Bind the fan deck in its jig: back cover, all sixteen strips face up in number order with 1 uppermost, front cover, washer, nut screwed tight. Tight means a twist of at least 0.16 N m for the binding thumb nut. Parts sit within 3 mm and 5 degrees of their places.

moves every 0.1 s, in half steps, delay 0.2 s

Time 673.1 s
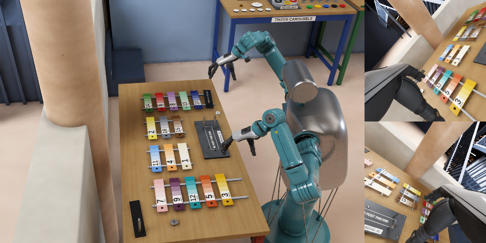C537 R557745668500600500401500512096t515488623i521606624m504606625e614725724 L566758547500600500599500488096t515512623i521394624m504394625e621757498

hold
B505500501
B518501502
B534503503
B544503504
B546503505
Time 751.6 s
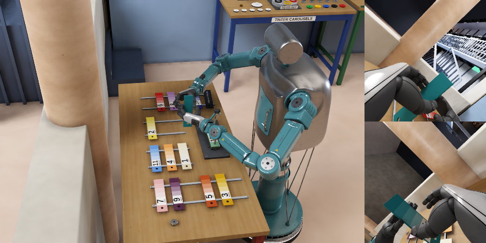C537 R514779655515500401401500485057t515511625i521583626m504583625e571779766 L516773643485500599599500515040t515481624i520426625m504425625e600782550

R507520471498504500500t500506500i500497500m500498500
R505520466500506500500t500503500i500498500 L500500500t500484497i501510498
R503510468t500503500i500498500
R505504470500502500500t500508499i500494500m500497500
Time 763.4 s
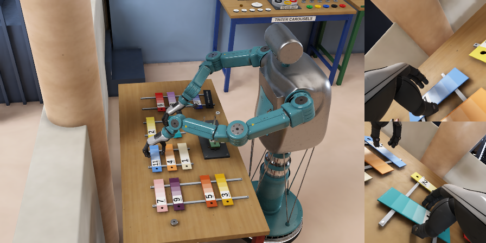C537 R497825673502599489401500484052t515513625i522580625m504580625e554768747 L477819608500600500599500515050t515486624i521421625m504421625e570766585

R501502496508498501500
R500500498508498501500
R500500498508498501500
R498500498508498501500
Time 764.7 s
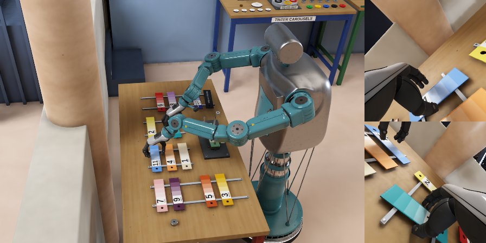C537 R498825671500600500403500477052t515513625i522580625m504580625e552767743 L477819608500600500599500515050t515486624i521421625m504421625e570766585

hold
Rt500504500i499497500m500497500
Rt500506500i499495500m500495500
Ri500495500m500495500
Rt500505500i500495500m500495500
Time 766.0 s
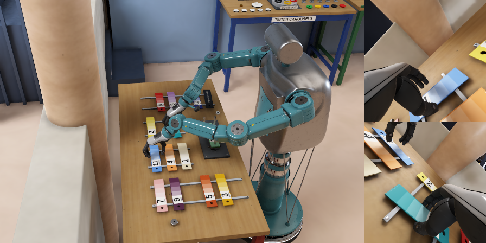C537 R498826671500600500403500475040t515520624i521574625m504575625e552767744 L477819608500600500599500515050t515486624i521421625m504421625e570766585

R500468500500498500500
R507458497500490500500
R511456496500482500500
R515456492500472500500
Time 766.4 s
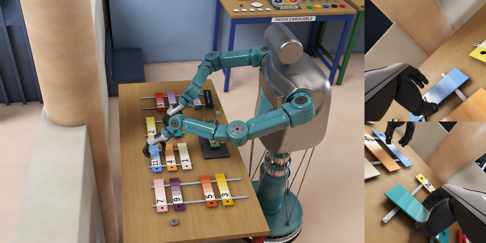C537 R498821671500600500404500474040t515519624i522574625m504574625e552764745 L477819608500600500599500515050t515486624i521421625m504421625e570766585

R520456491500466500500e500470522
R522456491500462500500e501468520
R522456491500462500500e501472518
R522456489500462498500e502474514 L500502500
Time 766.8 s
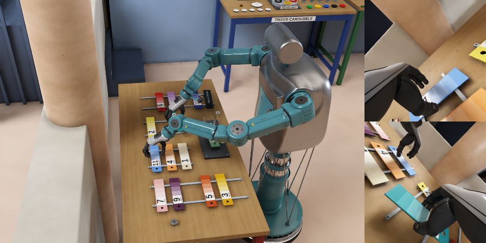C537 R502812669500600500411500454040t515519624i522574625m504574625e552758749 L477819608500600500599500515050t515486624i521421625m504421625e570766585

R522458489500462498500e500476512
R520458491498462500500e500478510
R522464491500462500500
R522472491500462500500
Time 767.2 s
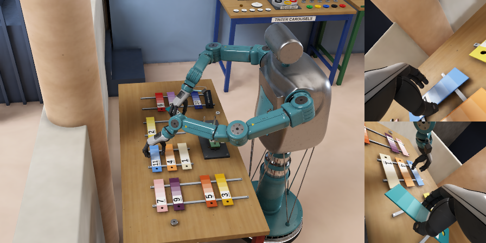C537 R507802667500600500430500429040t515519624i522574625m504574625e552754752 L477819608500600500599500515050t515486624i521421625m504421625e570767585

R522486489500462500500
R520494491500462500500 L500500500
R520498491500462498500
R522500489500462498500
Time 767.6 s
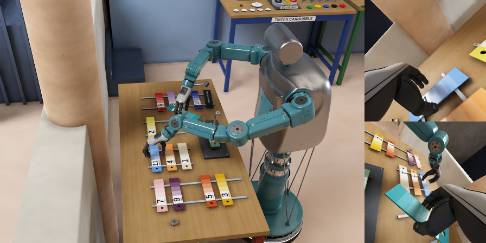C537 R511798665499600500449500414040t515519624i522574625m504574625e552752752 L477819608500600500599500515050t515486624i521421625m504421625e570766585

R522500489500462500500
R522500491500462500500
R522498491500462500500
R522498489500462500500
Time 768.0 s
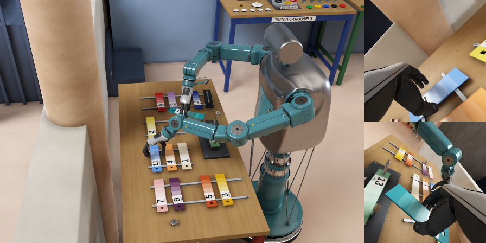C537 R516798663500600500479500402040t515519624i522574625m504574625e552753751 L477819608500600500599500515050t515486624i521421625m504421625e570766585

R522500489500462500500e494500485
R522500489500464500500
R522498491500464500500
R522498491500462498500
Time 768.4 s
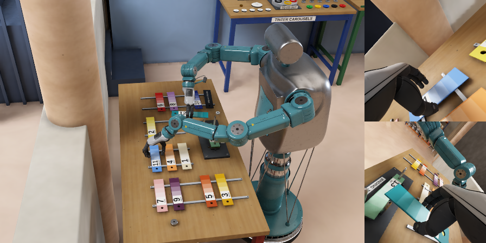C537 R520797661500600500503500400040t515519624i522574625m504574625e550754747 L477819608500600500599500515050t515486624i521421625m504421625e570766585

R522498489500462498500
R522500489500462500500
R522500491500462500500
R522498491500462500500
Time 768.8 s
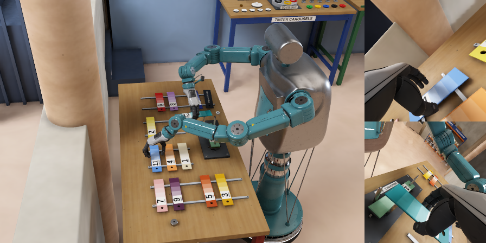C537 R525797659501600500530500405040t515519624i522574625m504574625e549755742 L477819608500600500599500515050t515486624i521421625m504421625e570766585

R520498491500462500500
R520500489500462500500
R522500489502464500500e493494468
R522498491502464500500e493492468
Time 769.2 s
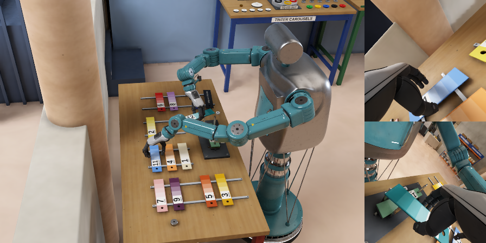C537 R529797657500600500556499417040t515519624i522574625m504574625e547756736 L477819608500600500599500515050t515486624i521421625m504421625e570766585

R522498491500462500500e495494469
R522500489500462500500
R522498489500462500500
R522498491500462500500
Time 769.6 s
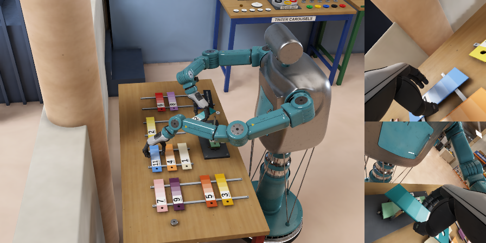C537 R535797655500600500578500438040t515519624i522574625m504574625e546755729 L477819608500600500599500515050t515486624i521421625m504421625e570766585

R522498491500464500500
R522500489500464500500
R522500489500462500500
R522500489500462500500
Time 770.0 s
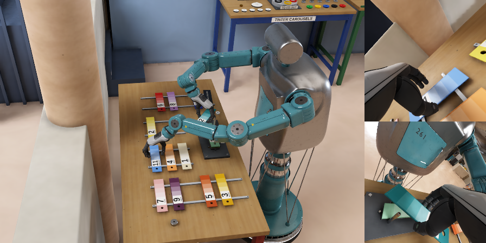C537 R539797653500600500592500461040t515519624i522574625m504574625e546755721 L477819608500600500599500515050t515486624i521421625m504421625e570766585

R522500491502462500500
R522502491502462500500e501490466
R522502489500462500500e501482468
R522502489500464500500e501476468
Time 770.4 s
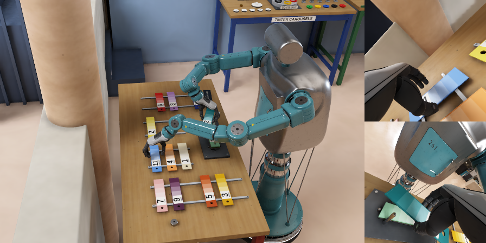C537 R543797651500600500599500485040t515519624i522574625m504574625e546754714 L477819608500600500599500515050t515486624i521421625m504421625e569766585

R520504491500466500500e503476470
R515510494500474500500e502484478
R509514497500484500500e502492488
R502512498e501498494
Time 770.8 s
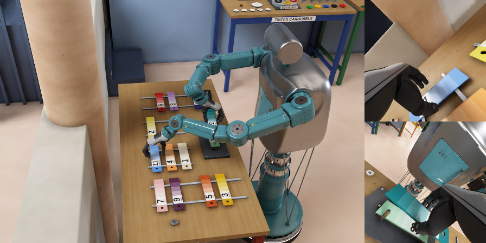C537 R548797649500600500599500511040t515519624i522574625m504574625e546750708 L477819608500600500599500515050t515486624i521421625m504421625e570766585

hold
hold
hold
R498506502
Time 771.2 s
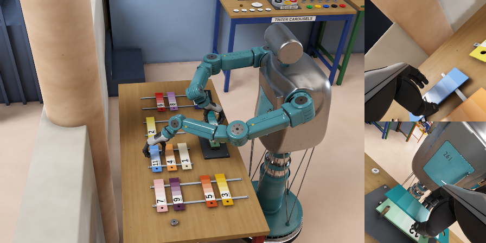C537 R548799649500600500599500515040t515519624i522574625m504574625e546750707 L477819608500600500599500515050t515486624i521421625m504421625e570766585

R496512501500502500500
R498516502
R500518500
R500518500
R500516500
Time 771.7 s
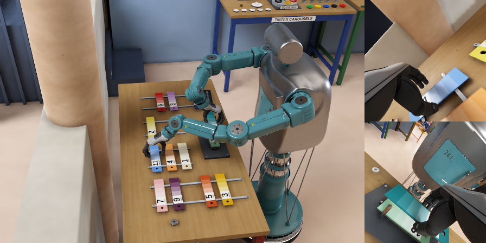C537 R548802649500600500599500515040t515519624i522574625m504574625e547751707 L477819608500600500599500515050t515486624i521421625m504421625e570766585

hold
hold
R500500500
hold
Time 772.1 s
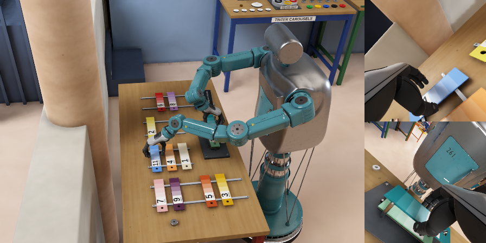C537 R548804649500600500599500515040t515519624i522574625m504574625e547752707 L477819608500600500599500515050t515486624i521421625m504421625e570766585

hold
R500498500
R502494500502498500500
R502494498504498501500
R502498498504498501500
R500506500
